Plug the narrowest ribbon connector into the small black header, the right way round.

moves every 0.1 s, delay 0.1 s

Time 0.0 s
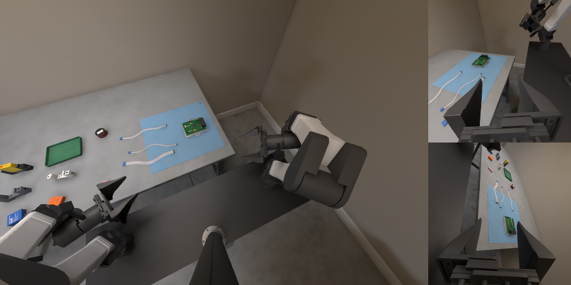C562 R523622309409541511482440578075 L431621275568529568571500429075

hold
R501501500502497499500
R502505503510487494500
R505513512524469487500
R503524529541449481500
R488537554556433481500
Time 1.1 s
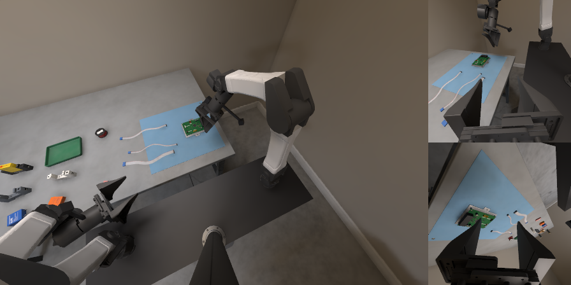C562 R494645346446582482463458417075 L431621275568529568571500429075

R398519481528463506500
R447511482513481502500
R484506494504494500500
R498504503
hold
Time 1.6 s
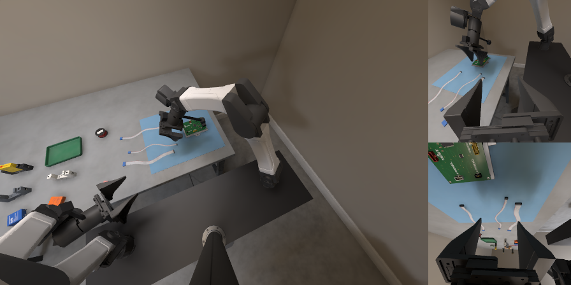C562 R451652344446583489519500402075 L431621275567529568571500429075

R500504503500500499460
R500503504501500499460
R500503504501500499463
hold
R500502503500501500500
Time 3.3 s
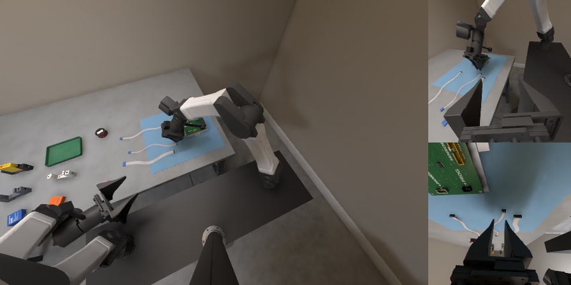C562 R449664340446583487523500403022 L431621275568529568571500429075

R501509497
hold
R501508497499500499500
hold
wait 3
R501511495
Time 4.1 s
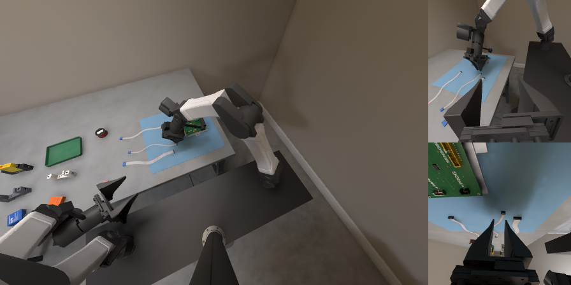C562 R449665340446583487523500403022 L431621275568529568571500429075

R501515494
R501515494
R501513495
R501511496
R501510497
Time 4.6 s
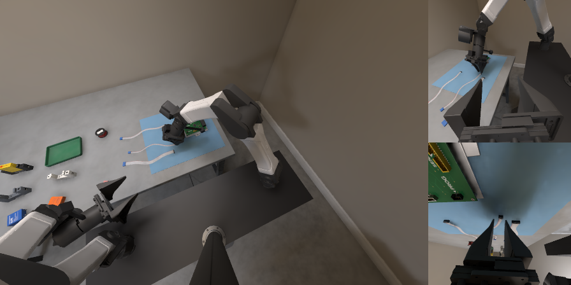C562 R449668339446583487523500403022 L431621275567529568571500429075

R501510497
hold
R502509497
hold
hold
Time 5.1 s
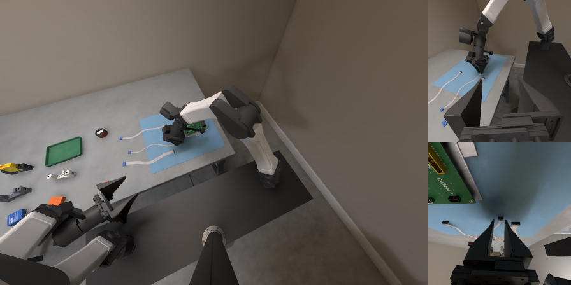C562 R449670339445583487523500403022 L431621275568529568571500429075

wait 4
R501506499500500499495
R500504499
R500504499500500499495
hold
R500504499500500499496
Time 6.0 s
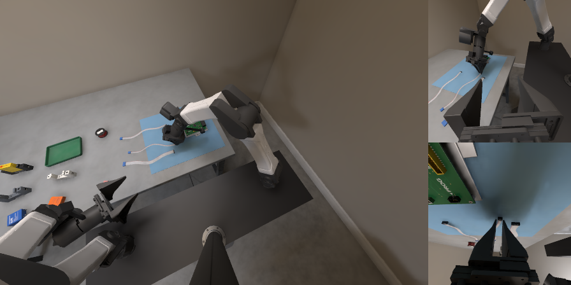C562 R449670339446583487523500403012 L431621275568529568571500429075

hold
R500504500500500499497
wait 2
R500497499500500500500
R500487499499500501500
R500469500498498506500
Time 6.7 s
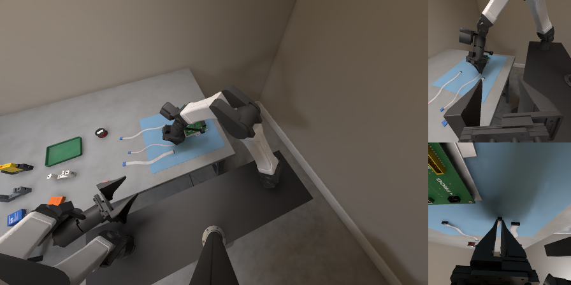C562 R449669339446583487523500403009 L431621275568529568571500429075

R498449502498497511500
R499437507499496513500
R503437509499496512500
R507443513499496508500
R510450517499496505500
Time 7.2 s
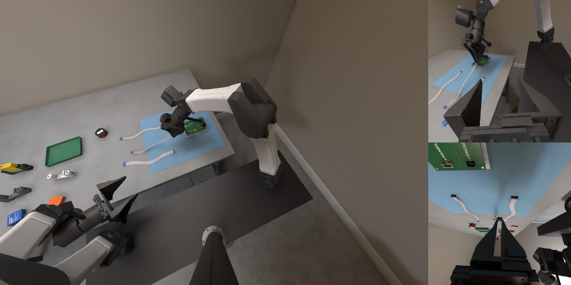C562 R450648341435574481528500404009 L431621275568529568571500429075

R514462524500496501500
R518477529501495498500
R517505527503495495500
R515532520503496491500
R514543512503496487500
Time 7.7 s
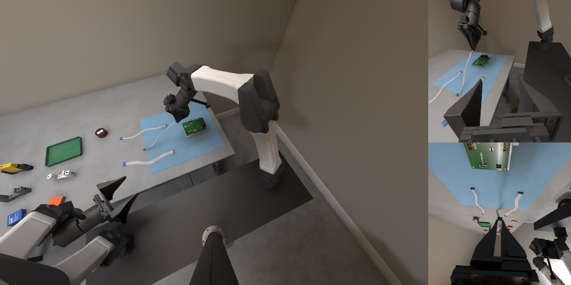C562 R457637351437575478535502406009 L431621275568529568571500429075

R510538507504496485500
R506527506504498488500
R502521504503498493500
R500516502
R499514501501499498500
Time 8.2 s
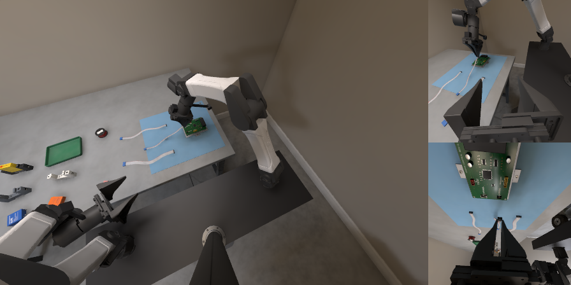C562 R461652355454586480539500408009 L431621275567529568571500430075

R499512500
R501512499
hold
hold
hold
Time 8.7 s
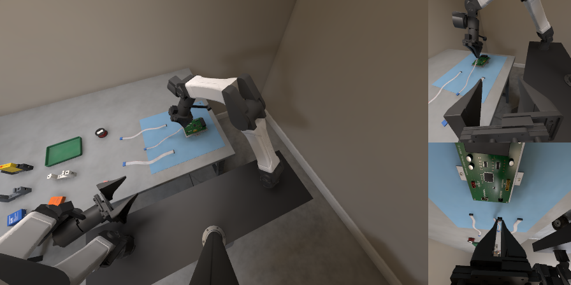C562 R461654356454587481539501408009 L431621275568529568571500429075

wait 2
R501514498
R501519498500499498500
R503521500500499497500
R503517503500500497500
R501512504
R500509504501499498500
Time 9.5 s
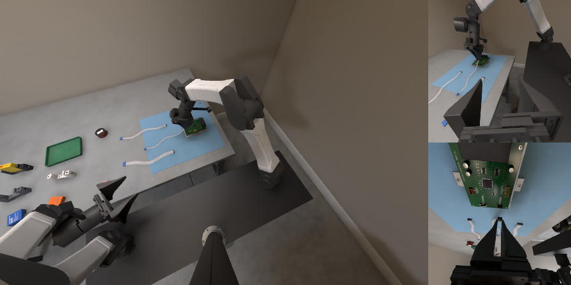C562 R462659356456588481539500408009 L431621275568529568571500429075

R500509503
R502510502500500499500
R502511501
R502512499
R503511499
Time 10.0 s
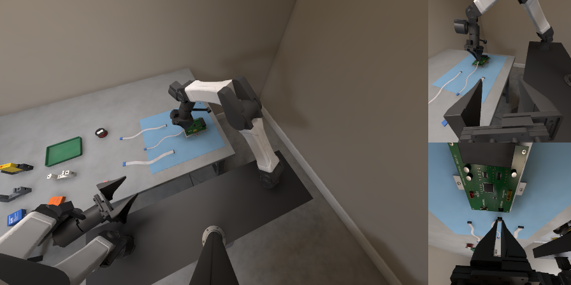C562 R462661357456588482539500408009 L431621275567529568571500429075

R503510499
R503509500
hold
R502508500
hold
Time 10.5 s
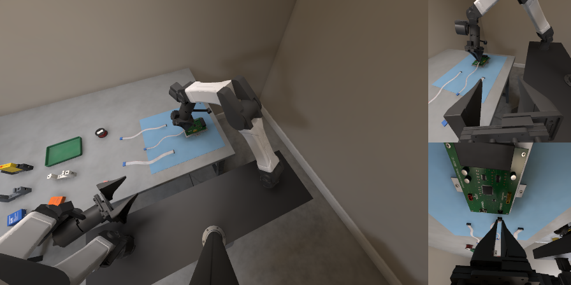C562 R462662357457588481539500408009 L431621275568529568571500429075

hold
R503510500
R503513500
R503514500
R503512501
R503510501
R503510500
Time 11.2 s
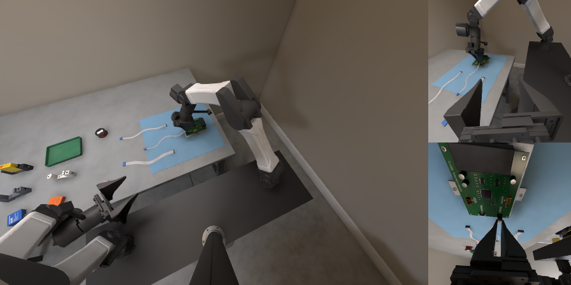C562 R462665357457588481539500408009 L431621275568529568571500429075

hold
R503510501
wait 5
R506515499499500497500
R509519497498500496500
R513523496497500494500
R514526494496500493500
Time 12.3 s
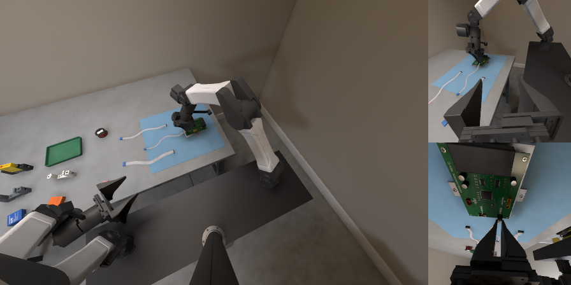C562 R462665357457588481539500408009 L431621275568529568571500429075

R510526491496499495500
R504525489495498497500
R501525488495498498500
R498524487494497499500
R498524487
R498524487
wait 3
R507531487493499497500
R516539487492500496500
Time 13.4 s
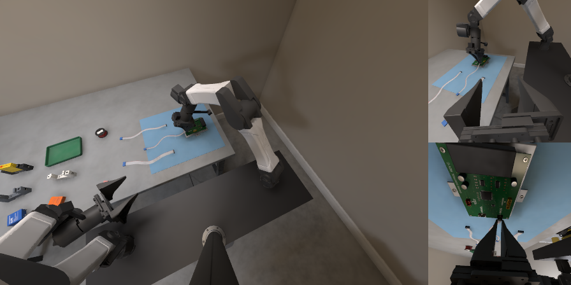C562 R462666356456588480540499409009 L431621276568529568571500429075

R525546486491501493500
R534552484490501489500
R541557479490501484500
R546563474490500479500
R548564475
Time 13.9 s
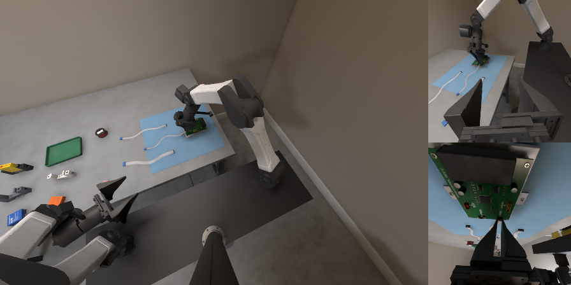C562 R463667357450584477540499408009 L431621276568529568571500429075

R548564475489501477500
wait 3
R538552480492500481500
R529541485494500485500
R521530490496500490500
R512518495498500494500
R503507499501500498500
R499498505502500501500
R497497505503500501500
R496497504
hold
R497497505
hold
hold
R497497505503500501517
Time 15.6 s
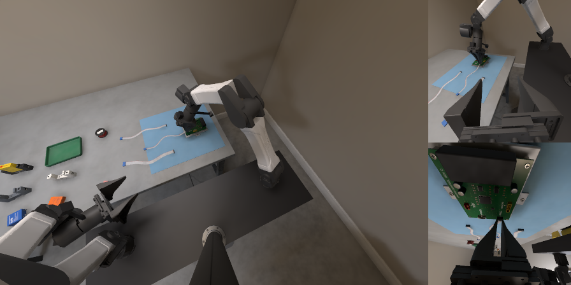C562 R462666357448583477540499408009 L431621275568529568571500429075

hold
hold
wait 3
R499487504
R501476504
R503463505502499501500
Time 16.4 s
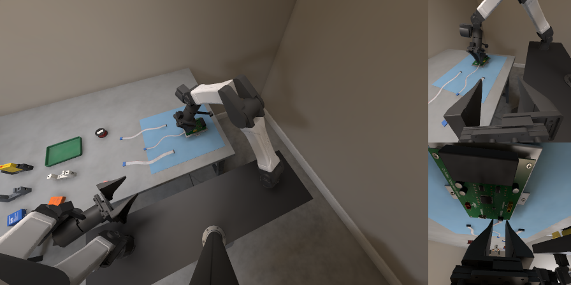C562 R462666357448583478539500408026 L431621275568529568571500429075

R507453508
R515451512
R522455514
R522466513
R516477510
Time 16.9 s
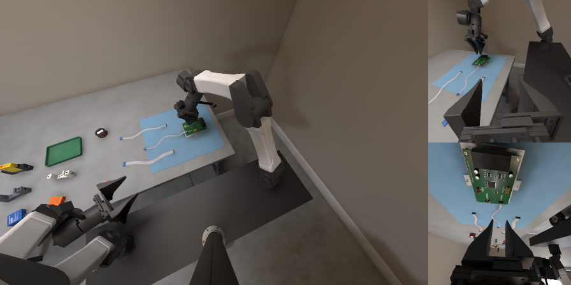C562 R468649360449583478540500408026 L431621275568529568571500429075

R509485505
hold
hold
hold
hold
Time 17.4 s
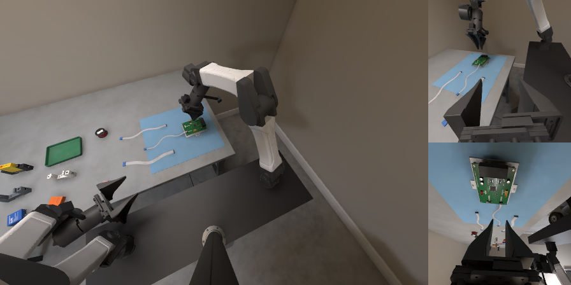C562 R473646362449583478540500408026 L431621275568529568571500429075

hold
hold
hold
hold
hold
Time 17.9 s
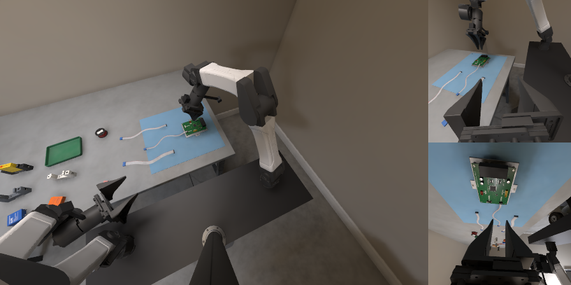C562 R473646362449583478540500408026 L431621275568529568571500429075

done
